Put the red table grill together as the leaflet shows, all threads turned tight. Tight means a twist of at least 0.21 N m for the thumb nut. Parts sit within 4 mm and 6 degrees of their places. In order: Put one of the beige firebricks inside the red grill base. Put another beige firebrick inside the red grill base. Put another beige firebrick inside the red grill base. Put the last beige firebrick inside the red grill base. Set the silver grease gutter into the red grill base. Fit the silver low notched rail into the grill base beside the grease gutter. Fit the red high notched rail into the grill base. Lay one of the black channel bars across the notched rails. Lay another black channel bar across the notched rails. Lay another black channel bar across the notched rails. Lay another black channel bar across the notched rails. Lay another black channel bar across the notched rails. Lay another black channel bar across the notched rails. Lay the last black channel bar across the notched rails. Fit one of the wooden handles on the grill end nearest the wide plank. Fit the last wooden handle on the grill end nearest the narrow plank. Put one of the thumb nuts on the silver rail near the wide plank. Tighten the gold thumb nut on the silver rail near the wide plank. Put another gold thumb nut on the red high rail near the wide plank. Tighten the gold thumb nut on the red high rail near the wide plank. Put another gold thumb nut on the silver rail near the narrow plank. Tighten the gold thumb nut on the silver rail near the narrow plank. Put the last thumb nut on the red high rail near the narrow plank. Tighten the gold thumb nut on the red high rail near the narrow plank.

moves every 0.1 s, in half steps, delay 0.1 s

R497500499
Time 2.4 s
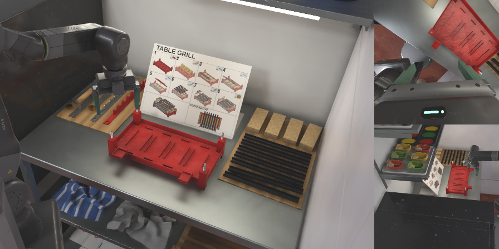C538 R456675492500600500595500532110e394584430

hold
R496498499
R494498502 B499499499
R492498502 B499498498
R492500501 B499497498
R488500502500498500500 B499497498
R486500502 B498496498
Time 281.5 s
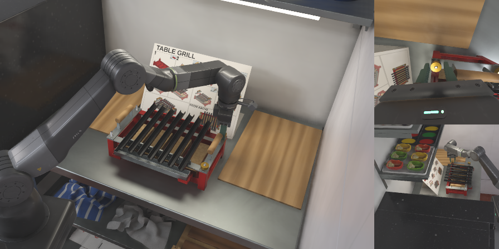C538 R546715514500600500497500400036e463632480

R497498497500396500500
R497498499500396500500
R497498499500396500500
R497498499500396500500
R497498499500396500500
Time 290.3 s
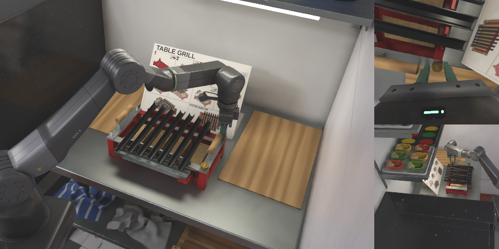C538 R546715514500600500506500600027e463632480

hold
hold
hold
R499498496500544500500
R499498496500588500500
R498498494500604500500
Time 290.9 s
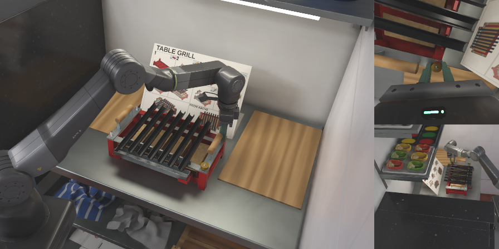C538 R546715514500600500525500597026e463632480

R498498494500606500500
R498498494500608500500
R498498494500608500500
R498498494500606500500
R498498492500606500500
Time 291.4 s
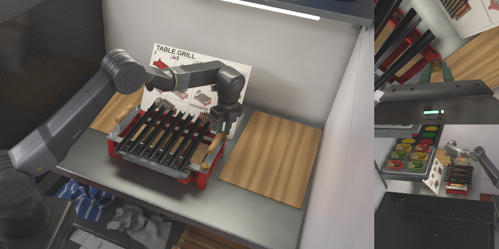C538 R546716515500600500594500534026e463632480

R498498492500608500500
R496498493500608500500
R497498497500606500500
R497498497500606500500
R497498497500606500500
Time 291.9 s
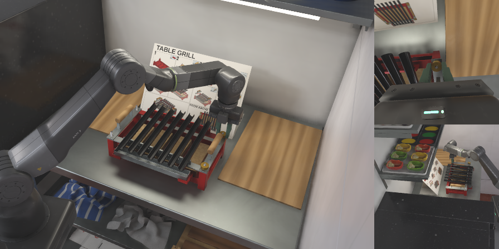C538 R546716514500600501581500442025e463632480

R499498496500606500500
R499498496500606500500
R499498496501608502500
R499498496501608502500
R499498496500606500500
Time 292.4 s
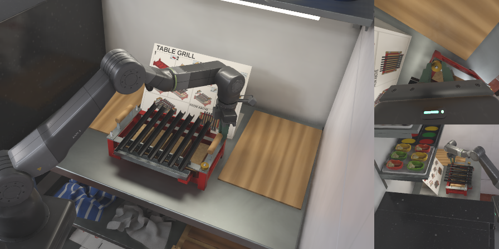C538 R546716514500600500498500400025e463632480

R498498494500606500500
R498498494500606500500
R498498494500608500500
R498498494500608500500
R498498494500606500500
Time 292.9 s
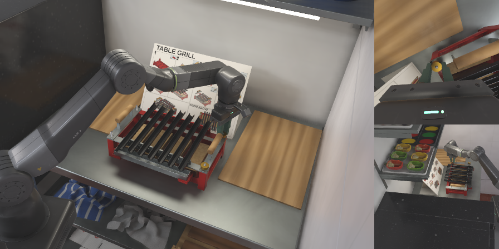C538 R546716514500600500416500446025e463632480

R498498494500606500500
R496498493500608500500
R496498493500608500500
R496498493500606500500
R496498493500600500511
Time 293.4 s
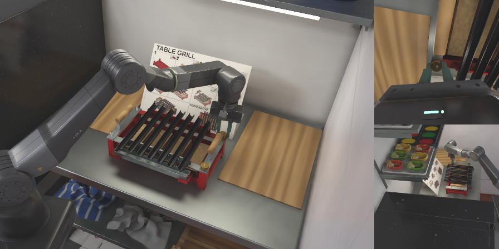C538 R546716515500600500408500539025e463632480

R496498493500568500500
R496498493500532500500
hold
hold
hold
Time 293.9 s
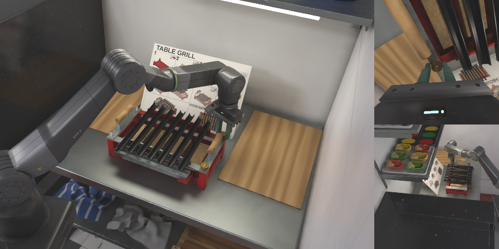C538 R546716514500600501431500572036e463632479

hold
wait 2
R497498499
hold
hold
R497498499500458500500
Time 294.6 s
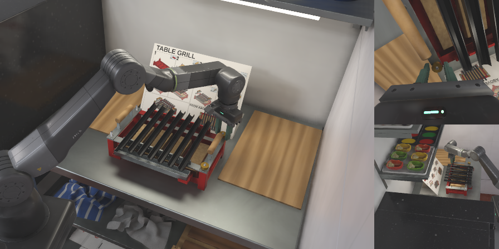C538 R546716514500600500431500572036e463632480

R497498499500414500500
R497498499500398500500
R497498499500398500500
R497498499500396500500
R497498499500396500500
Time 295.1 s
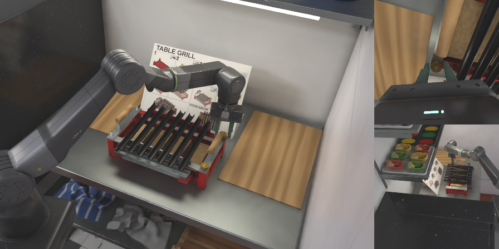C538 R546716514500600500400500492036e463632480

R497498497499396498500
R497498497499396498500
R497496499500396500500
R499496498500396500500
R499498498500398500500
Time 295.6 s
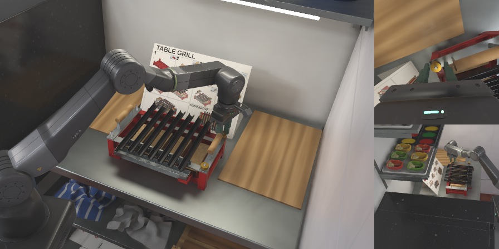C538 R546716514500600500450500413036e463632480

R497498499500398500500
R497498499500396500500
R497498499500396500500
R497498499500396500500
R497498499500396500500
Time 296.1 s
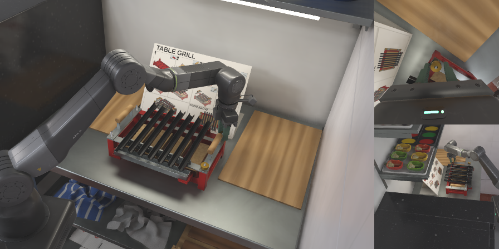C538 R546716514500600500543500410036e463632480

R497498499500396500500
R497498497499398498500
R497498497499398498500
R497496499500396500500
R497498499500396500500
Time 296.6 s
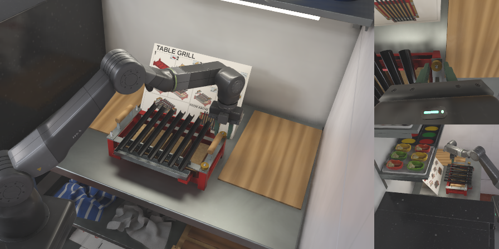C538 R546716514500600500599500483036e463632480

R497498499500396500500
R497498499500396500500
R497498499500396500500
R497498499500398500500
R497496499499404498464
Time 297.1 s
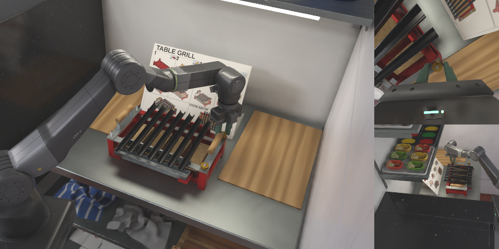C538 R546716514500600500570500572036e463632480

R497498499499436498500
R497498499500470500500
hold
hold
hold
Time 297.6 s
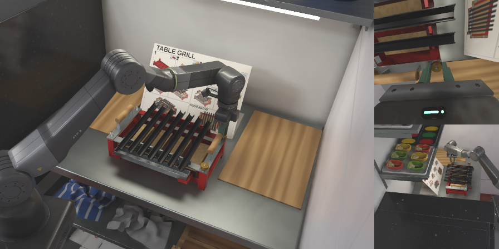C538 R546716514500600500545500589027e463632480

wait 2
R498498494500546500500
R498498494500594500500
R498498494500612500500
R496498495500614500500
R496498495500616500500
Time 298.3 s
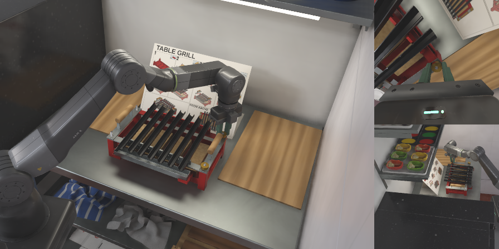C538 R546716514500600500593500536027e463632480

R496498495500616500500
R496498495500614500500
R496498495500614500500
R496498495500616500500
R496498495500616500500
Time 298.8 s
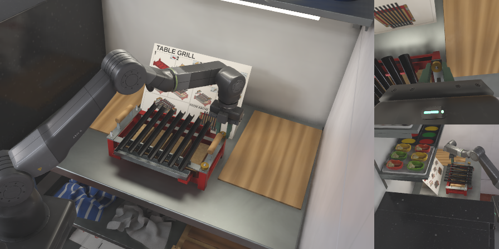C538 R546716514500600500578500437027e463632480

R496498495500614500500
R496498495500614500500
R496498495500616500500
R496498495500616500500
R494498496501614502500
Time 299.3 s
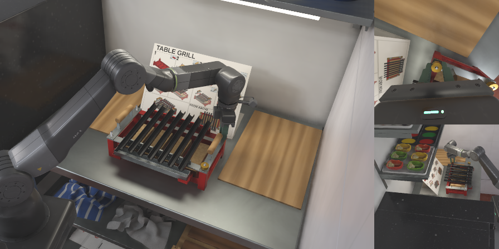C538 R546716514501600500484500401027e463632480

R494498496501614502500
R494498496500614500500
R494498496500616500500
R494498496500616500500
R497498497500614500500
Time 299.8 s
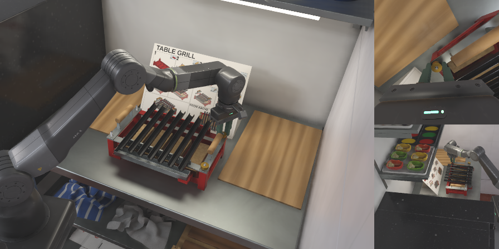C538 R546716514500600500407500464027e463632480

R497498497502614499500
R497498497502614499500
R497498497500614500500
R497498497500608500510
R497498497500572500509
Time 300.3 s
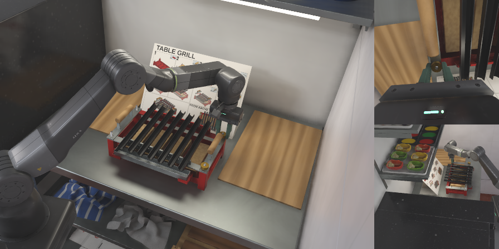C538 R546716514500600500421500561027e463632480

R497498497500532500500
hold
R497498497500502500500
R497498499
hold
hold
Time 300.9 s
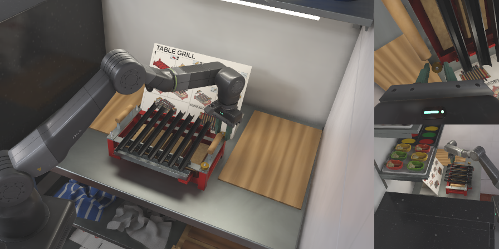C538 R546716514500600500431500572036e463632480

hold
R497498499500456500500
R497498499500414500500
R497498499500396500500
R497498499500396500500
R499496498500396500500
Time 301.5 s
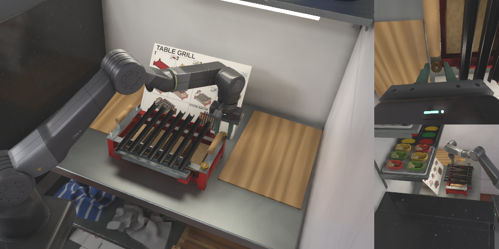C538 R546716514500600500402500520036e463632480

R499496498500396500500
R497498497500396500500
R497498497500394500500
R497498499500394500500
R497498499500396500500
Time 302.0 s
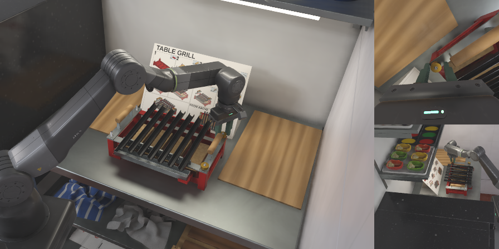C538 R546716514500600500436500423036e463632480

R497498499500396500500
R497498499500396500500
R497498499500396500500
R497498499500396500500
R497498499500396500500
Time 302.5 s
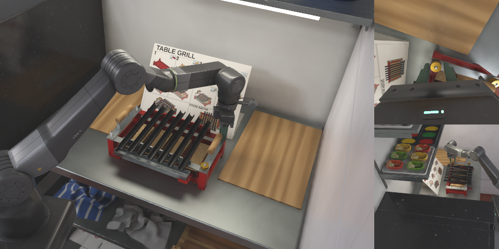C538 R546716514500600500518500402036e463632480

R497498499500394500500
R497498499500394500500
R497496497500396500500
R497498497500396500500
R499498498500396500500
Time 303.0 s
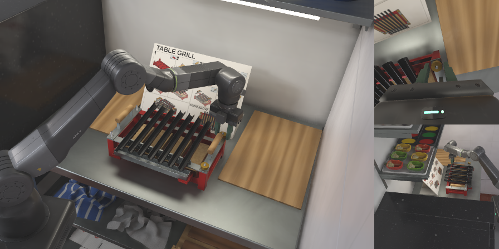C538 R546716514500600500591500459036e463632480

R499498498500396500500
R497498499500396500500
R497498499502396499500
R497496499502394499500
R497496497499394498500
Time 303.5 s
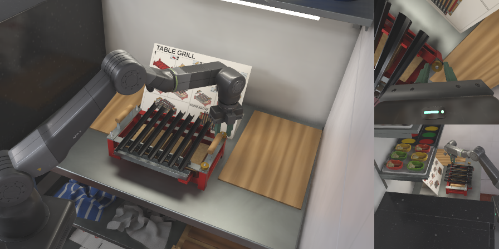C538 R546716514500600500585500553036e463632480

R497498499499402498464
R497498499500436500500
R497498499500472500500
R497498499500492500500
R496498495500498500500
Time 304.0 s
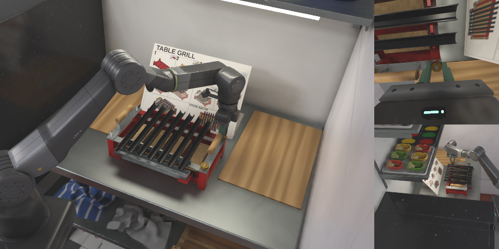C538 R546716514500600500540500592026e463632480

hold
hold
hold
hold
R496498495500546500500
R496498495500592500500
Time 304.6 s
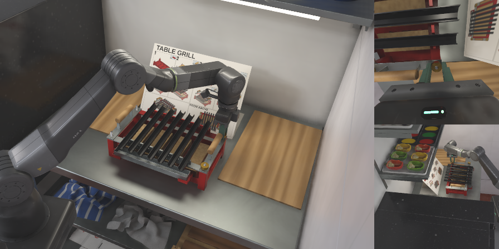C538 R546716514500600500558500581026e463632480

R496498495500610500500
R496498495500612500500
R496498495500612500500
R497498497500612500500
R497498497500612500500
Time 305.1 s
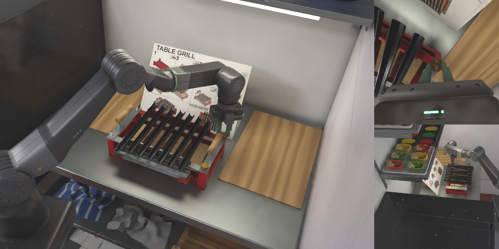C538 R546716514501600500600499503025e463632480

R497498497500612500500
R497498497500612500500
R497498497500612500500
R497498497502612499500
R496498495502612499500
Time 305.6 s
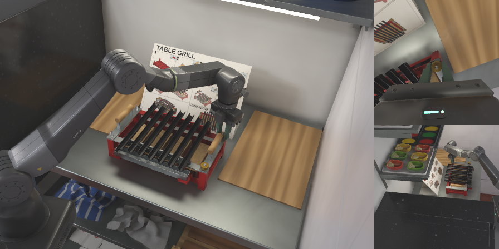C538 R546716514501600500555500417025e463632480

R496498495502612499500
R496498495501614502500
R496498495501614502500
R496498495500612500500
R496498495500612500500
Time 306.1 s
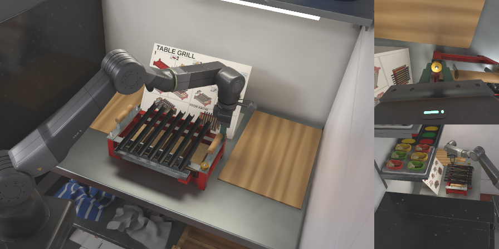C538 R546716514500600500458500409025e463632480

R496498495502612499500
R496498495502612499500
R496498495500604500500
R496498495500568500500
hold
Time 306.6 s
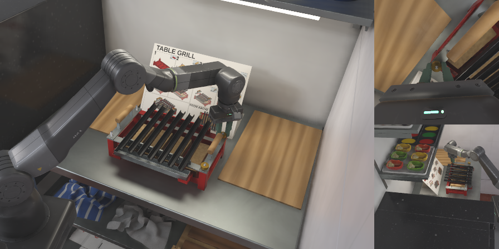C538 R546716514500600500403500475025e463632480

hold
hold
R496498495500524500500
R496498495500542500500
R496498495500532500500
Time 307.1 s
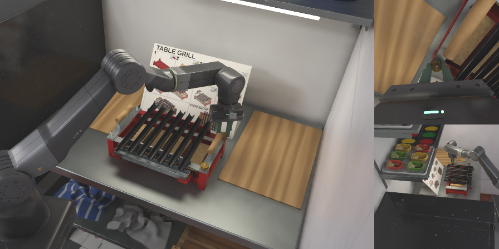C538 R546716514500600501400501490025e463632480

hold
R496498495498506501500
hold
hold
R496498495500504500511
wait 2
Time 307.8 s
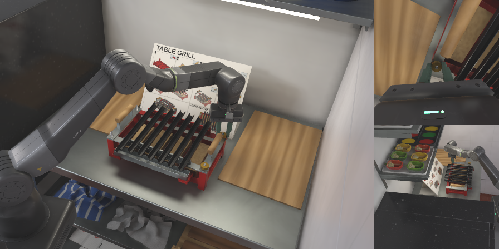C538 R546716514501600501400501495025e463632480

hold
hold
hold
R496470501
R490444508503500501500
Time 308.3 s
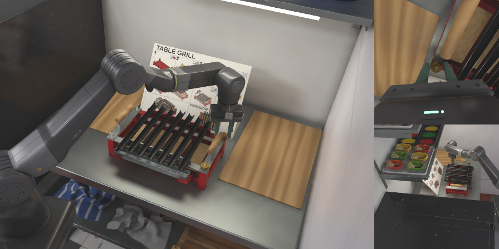C538 R546714514500600500400500497036e462631480

R467440534507500502503
R447458562511500501504
R431476579513498500500
R423490580513498502500
R417494576513498502500
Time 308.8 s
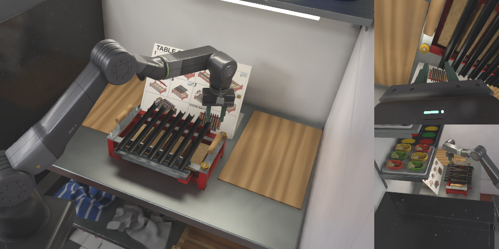C538 R534705528499600508400500496040e453623483

R412494571515500499500
R409494568515500501500
R405494563513498502500
R404496561513498502500
R404494559515498501500
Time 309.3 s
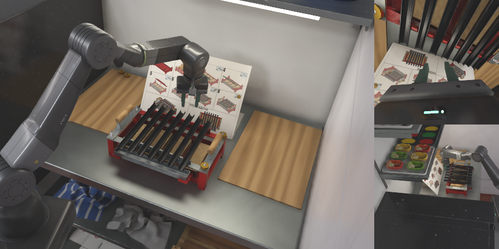C538 R508704549498598522400499495040e438613485

R402494555513498502500
R402494555513498502500
R403494557513500500500
R404494561515500499500
R407494564515498501500
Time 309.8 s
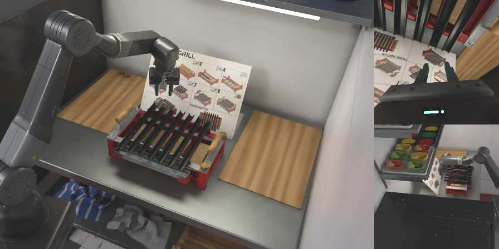C538 R482703565497594534400500494040e424606486

R411494569513498502500
R417494576513498502500
R422496583513498502500
R432496588513498502500
R440496593515500499500
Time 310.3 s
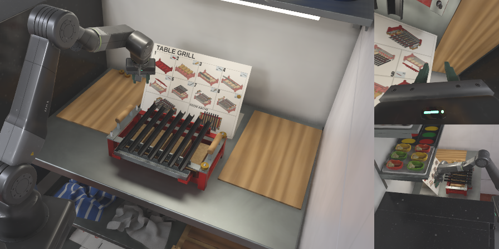C538 R462703584495590544400499492040e415607492

R448498597515500499500
R453504600515498501500
R460518602515498501500
R465530600515498499500
R472544595515500499500
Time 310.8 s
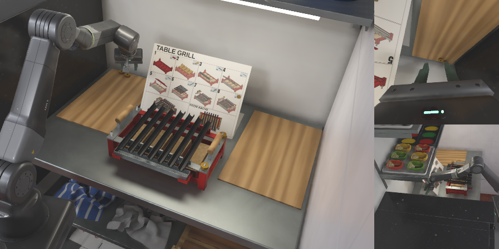C538 R449705611495584555400500491040e411618506

R477552590515500501500
R484560579513498502500
R488558565513498500500
R493544544
R498528526
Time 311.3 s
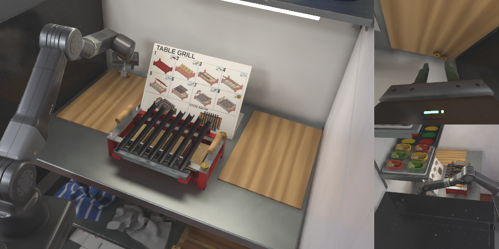C538 R444721634494577564401500490040e411635520

R500514513
R499508504
R501502502
hold
R499500498
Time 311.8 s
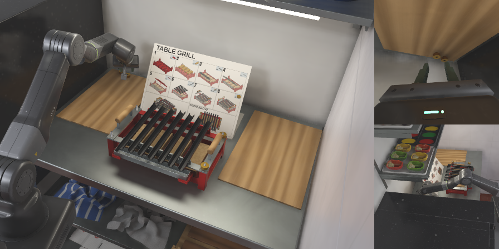C538 R444723636494577564401500490040e411638522

hold
hold
hold
R497518516
R494540532
R492554540
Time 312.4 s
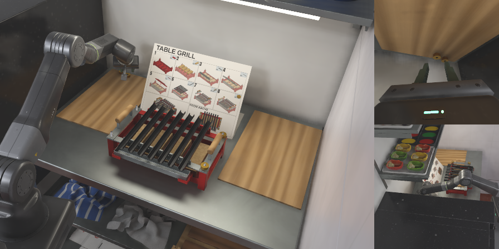C538 R444728639494577564401500490040e411644525

R494546540
R497534528
R499520515
R498508507
R499504504
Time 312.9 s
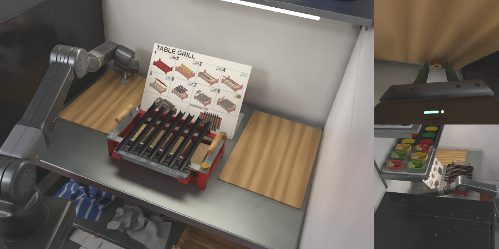C538 R443737646494577564401500490040e411655530

hold
hold
R499498498500500500460
hold
R497500499
hold
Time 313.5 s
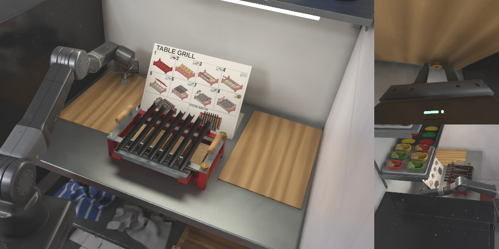C538 R443737647494577564401500490026e411656530

hold
hold
hold
R499470498
R500440494
R499416471500498500500
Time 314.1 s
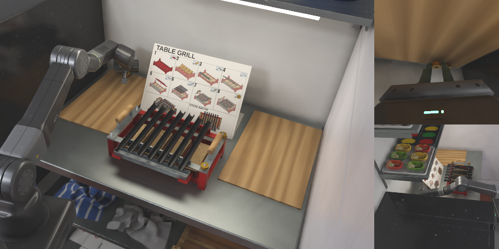C538 R443729646494577564401500490025e411653529

R498418444500496500500
R501426420500494500500
R500442405500494500500
R500454399500494500500
R500462397498494501500
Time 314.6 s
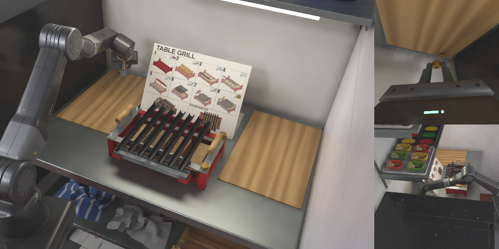C538 R443714626491576564401501485025e411626513

R501466394498494501500
R500470392498494501500
R500472392498494501500
R499472393498494501500
R500472392500494500500
